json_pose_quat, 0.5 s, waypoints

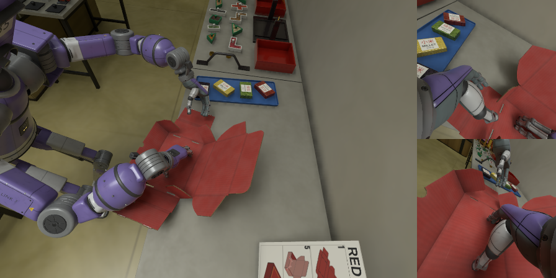R 612 -29 795, 2 2 -100, 43 90 3, 96, tips 15 -11 122, 21 106 124, 4 107 125, -12 107 121. L 665 180 871, 4 -79 -61, -77 -42 49, 68, tips 15 -5 125, 21 -88 125, 4 -88 125, -12 -89 121. Base. Camera 739 -380 1528, -2 55 -83, 99 12 6
{"right": {"position": [0.612, -0.029, 0.795], "rotation": [0.009, 0.220, 0.975, 0.013], "gripper": 0.096, "thumb": [0.015, -0.011, 0.122], "index": [0.021, 0.106, 0.124], "middle": [0.004, 0.107, 0.125], "ring": [-0.012, 0.107, 0.121]}, "left": {"position": [0.665, 0.180, 0.871], "rotation": [0.390, 0.817, -0.374, 0.202], "gripper": 0.068, "thumb": [0.015, -0.005, 0.125], "index": [0.021, -0.088, 0.125], "middle": [0.004, -0.088, 0.125], "ring": [-0.012, -0.089, 0.121]}, "base": [0.000, 0.000, 0.000]}

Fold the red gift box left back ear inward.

{"right": {"position": [0.611, -0.029, 0.783], "rotation": [0.001, 0.222, 0.975, 0.001], "thumb": [0.014, -0.007, 0.123], "middle": [0.002, 0.105, 0.127]}, "left": {"position": [0.671, 0.127, 0.874], "rotation": [0.402, 0.760, -0.479, 0.178], "thumb": [0.015, -0.005, 0.124], "ring": [-0.012, -0.088, 0.121]}}
